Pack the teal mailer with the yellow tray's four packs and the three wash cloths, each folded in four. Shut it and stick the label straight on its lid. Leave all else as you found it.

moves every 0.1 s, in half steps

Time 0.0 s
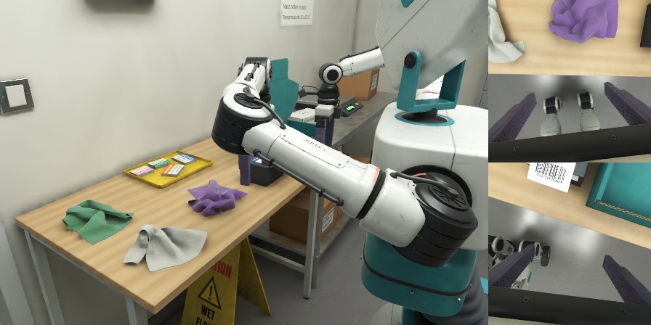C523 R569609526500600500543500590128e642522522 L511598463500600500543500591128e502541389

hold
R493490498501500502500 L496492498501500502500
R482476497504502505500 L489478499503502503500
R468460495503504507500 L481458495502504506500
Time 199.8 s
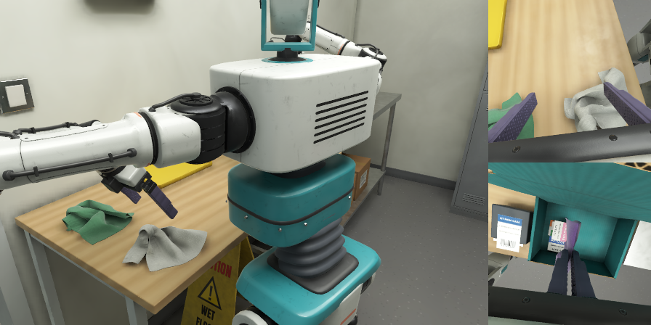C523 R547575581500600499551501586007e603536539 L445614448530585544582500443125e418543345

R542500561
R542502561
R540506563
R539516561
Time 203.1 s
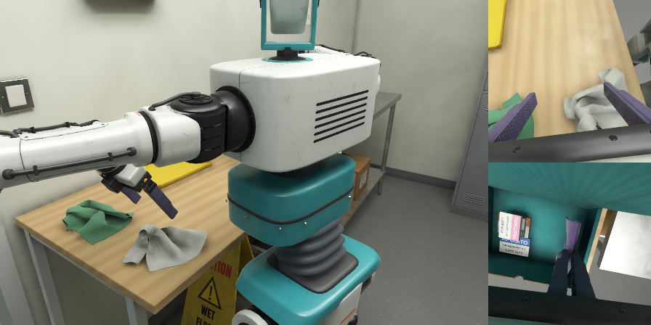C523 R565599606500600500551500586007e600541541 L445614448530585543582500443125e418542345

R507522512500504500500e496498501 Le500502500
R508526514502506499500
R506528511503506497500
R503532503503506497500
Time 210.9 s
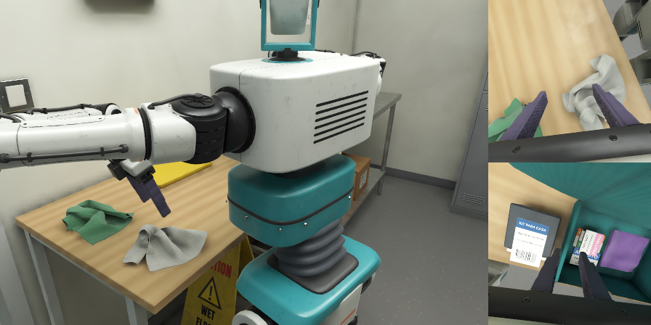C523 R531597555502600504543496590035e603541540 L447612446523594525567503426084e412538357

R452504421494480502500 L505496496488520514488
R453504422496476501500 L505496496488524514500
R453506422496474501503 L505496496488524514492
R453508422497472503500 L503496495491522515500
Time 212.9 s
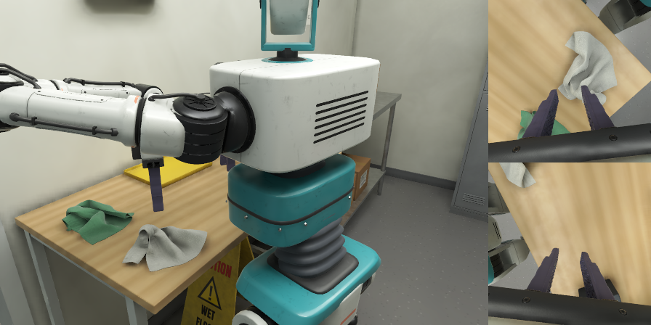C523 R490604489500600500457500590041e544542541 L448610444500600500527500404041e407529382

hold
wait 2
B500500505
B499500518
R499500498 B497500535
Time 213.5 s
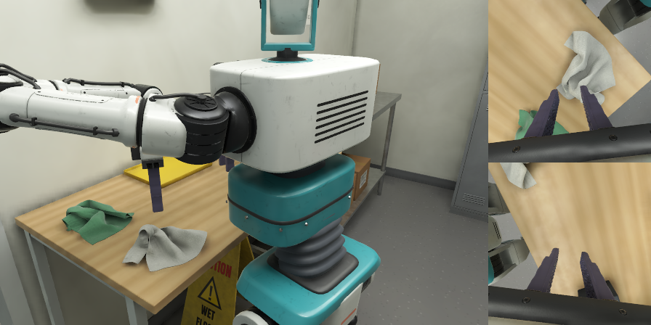C523 R489604488500600500455500589041e541542541 L448610442500600500529500404041e408529379

B496500550
L500500497 B496500558
B497500559
R498500501 B497500552
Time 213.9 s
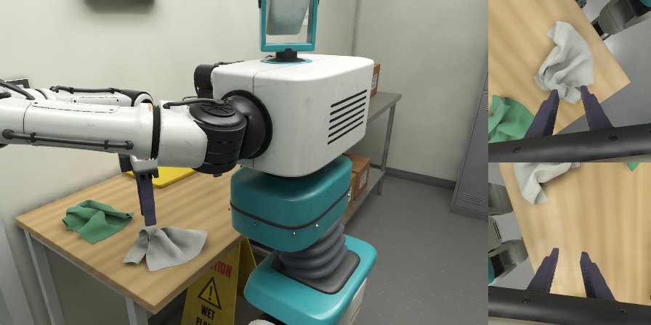C523 R479604477500600500441500581041e522542539 L447610425500600500544500410041e418529357

B497500538
B498500520
R501500502
L500500503
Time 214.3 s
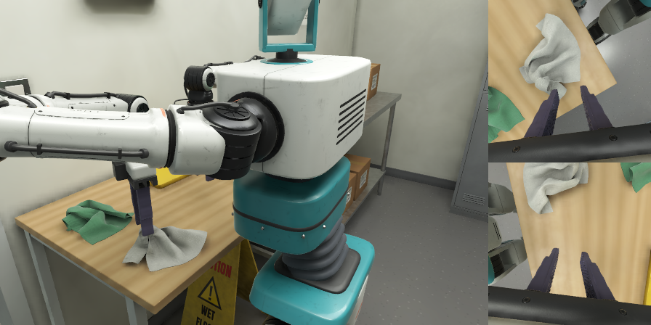C523 R475604472500600500435500576041e513542537 L447610418500600500551500414041e423529348

R501500502
hold
hold
hold
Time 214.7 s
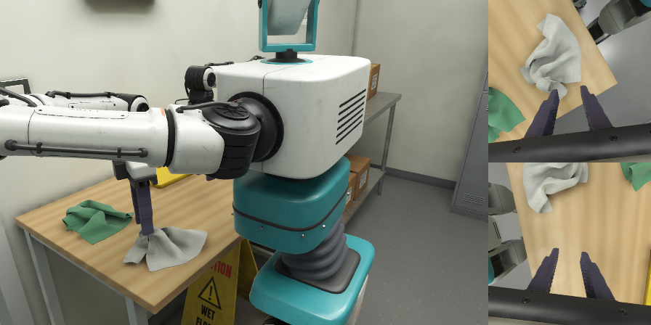C523 R475604472500600500435500576041e514542537 L447610418500600500551500414041e423529348

L500512500500502500500
L503528500500506500500
L504544499500510500500
L507554499500512500500
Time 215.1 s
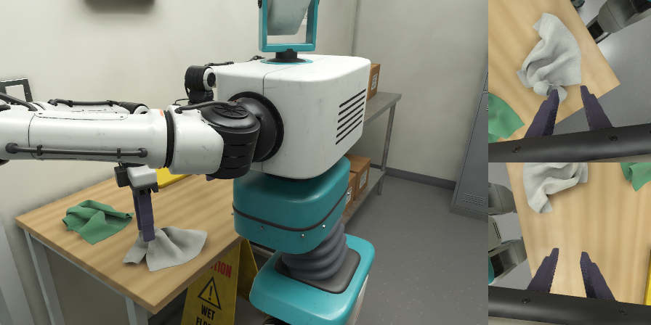C523 R475604472500600500435500576041e514542537 L447616418500600500547500412041e422532349

L507558499500512500500
L506556501500510500500
L503552500500508500500
L502546499
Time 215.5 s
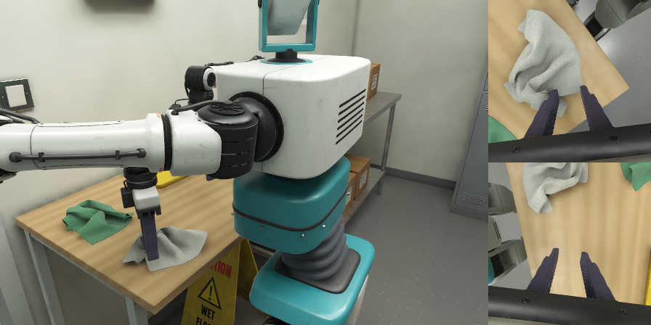C523 R475604473500600500435500576041e514542537 L449627418500600499540500409041e421539352

L502538499e498514510
L500530500
L498520501
L500512500
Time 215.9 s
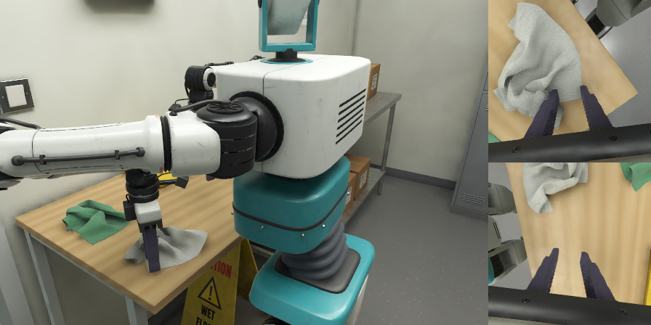C523 R475604473500600500435500576041e514542537 L449635418500600500540500408041e420541354

L500506500500502500500
hold
hold
L500506500499500498495
hold
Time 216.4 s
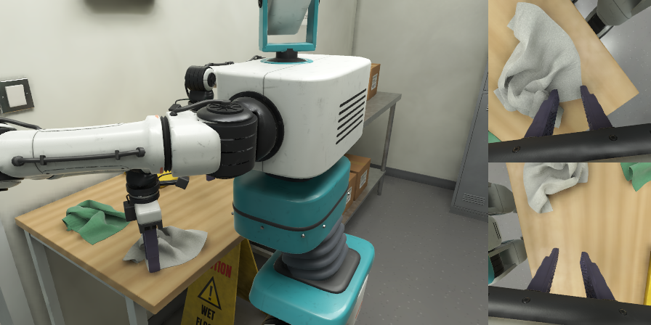C523 R476604472500600500435500576041e514542537 L449635418499600500539500408041e420541354

hold
hold
L500506497499500498493
hold
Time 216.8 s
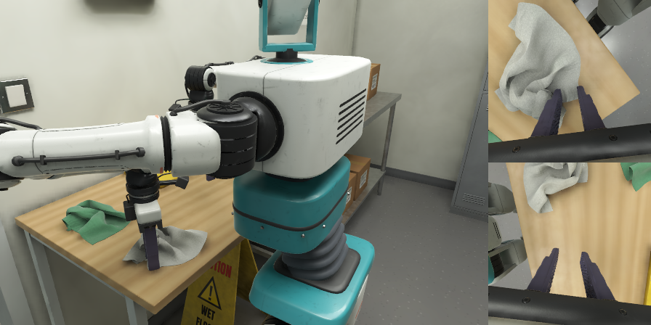C523 R476604473500600500435500576041e514542537 L449635419499600500539500408029e420541354

L502506496499500498494
hold
L502506496499500498494
hold
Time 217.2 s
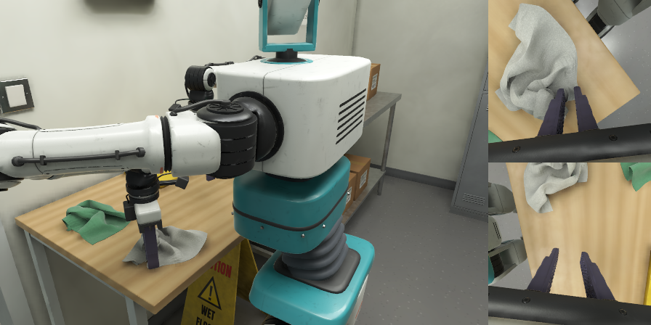C523 R476604473500600500435500576041e514542537 L449635419499600501539501408018e421541353

L502506496499498498494
hold
L502506496499500498496
hold
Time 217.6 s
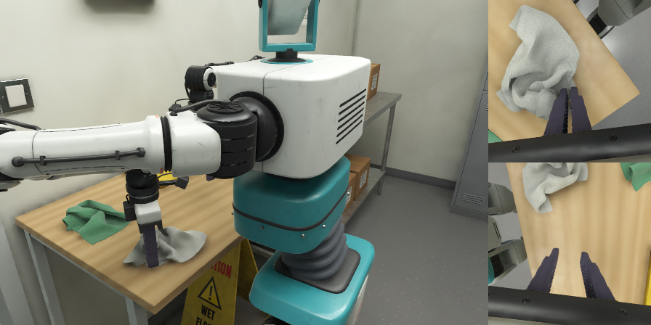C523 R476604473500600500435500576041e514542537 L449635418499600501539501408007e421542353

L502506496499500498495
hold
hold
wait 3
R497500493 L502496496
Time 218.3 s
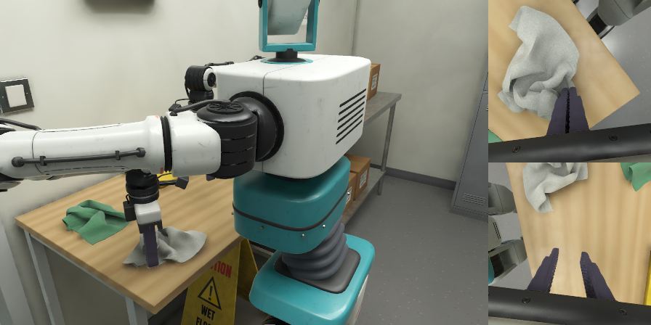C523 R476604473500600500435500576041e514542537 L449635418499600501539501408002e421542353

R495500484 L502484496
R493502475500498500500 L499468496499498498500
R489504468500496500500 L497460490500494500500
R489506460500492500500 L494462479500486500500
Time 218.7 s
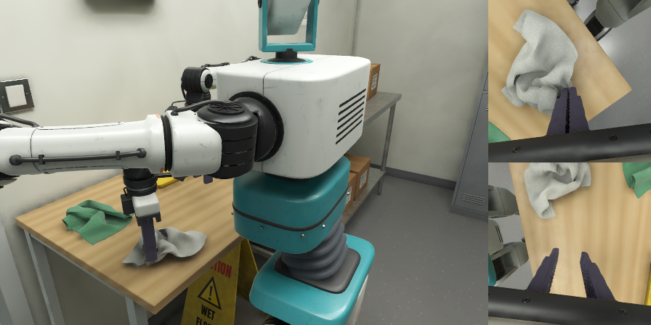C523 R474604467500600500434500575041e509542533 L449629417500600500541500409002e421539350

R492506461500488500500 L492470468498480501500
R494506474500490500500 L492478461500476500500
R497504487500494500500 L490482459500474500500
R496502488498494501500 L490484459499474498500
